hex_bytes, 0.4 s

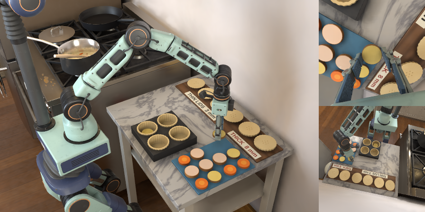R 209 1063 1173, 1 100 0, 27 0 96, 51. Base. Camera 1941, -3 62 79, 100 4 0

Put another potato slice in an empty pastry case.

C1C8ED784800800800A61800800800
